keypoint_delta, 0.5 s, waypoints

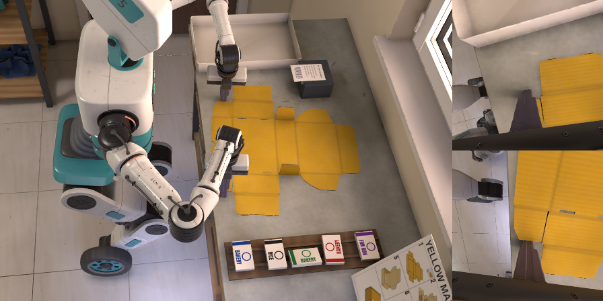R 110 1600 903, 1 99 -13, 100 -1 0, 0. L 109 1600 1289, 0 99 13, 100 0 0, 0. Base. Camera 1613, 6 83 55, 100 -7 0

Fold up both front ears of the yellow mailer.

R500487510500501503500501503 L500488492499500495499500495 B500500500
